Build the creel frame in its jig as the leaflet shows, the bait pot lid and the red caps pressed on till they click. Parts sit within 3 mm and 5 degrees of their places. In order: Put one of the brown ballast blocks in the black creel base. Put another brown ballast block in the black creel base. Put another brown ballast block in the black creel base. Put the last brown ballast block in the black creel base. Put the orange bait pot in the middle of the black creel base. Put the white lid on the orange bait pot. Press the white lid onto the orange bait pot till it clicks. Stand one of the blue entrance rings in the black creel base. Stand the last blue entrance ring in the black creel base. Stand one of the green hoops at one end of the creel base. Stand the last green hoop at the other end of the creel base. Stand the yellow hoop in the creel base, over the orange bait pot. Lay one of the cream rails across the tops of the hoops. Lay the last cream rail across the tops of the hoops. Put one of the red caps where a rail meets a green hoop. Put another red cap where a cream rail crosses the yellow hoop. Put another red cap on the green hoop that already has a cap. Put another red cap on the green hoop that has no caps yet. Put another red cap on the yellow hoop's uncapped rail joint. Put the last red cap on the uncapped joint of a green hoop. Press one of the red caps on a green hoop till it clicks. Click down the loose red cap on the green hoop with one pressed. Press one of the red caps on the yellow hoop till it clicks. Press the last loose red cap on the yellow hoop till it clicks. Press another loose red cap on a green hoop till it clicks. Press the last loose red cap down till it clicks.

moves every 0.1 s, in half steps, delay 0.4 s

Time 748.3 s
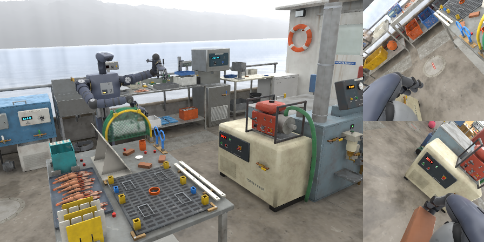C517 R403672847501600500582500557084t516498625i524597625m506597625r490542556l478542551e304628815 L449588899500600501443500582096t515512623i521394624m504394625r487393622l472396602e423584983

B500500557
B500500546
L499498496 B500500532
Rt500529500i498482501m501486500r500501500 B500500516
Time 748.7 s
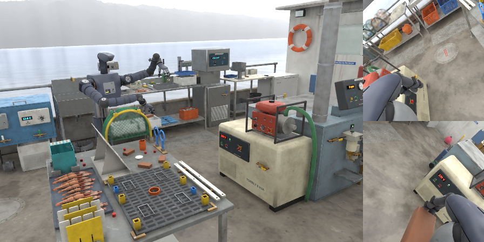C517 R416672871500600500569500572084t516498625i524597625m506597625r490542556l478542551e326628819 L451589932500600500428500569096t515512623i521394624m504394625r487393622l472396602e409585999

R497494492 L497498492 B503500507
B511500511
R499496496 B522500524
R503498503 L504502501 B532501537
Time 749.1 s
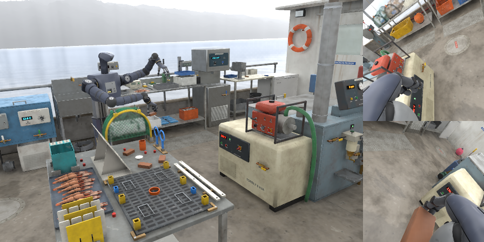C517 R422672886500600500560500580084t516498625i524597625m506597625r490542556l478542551e341628824 L448588951500600500420500560096t515512623i521394624m504394625r487393622l472396602e396585999

B541502548
R506498504 B549502556
L501502504 B556503562
B561504570
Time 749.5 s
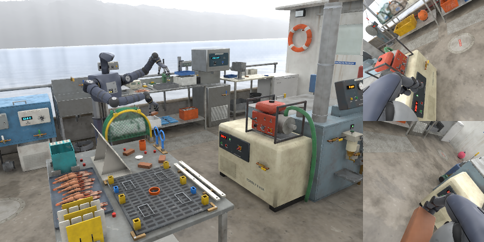C517 R426671887501600500557499582084t515497625i524596625m507597626r490543556l478542551e348628823 L450588953501600501418500557096t515512623i521394624m504394625r487393622l472396602e395584999

B564505575
R501496504 B566505575
B567505575
B567505574
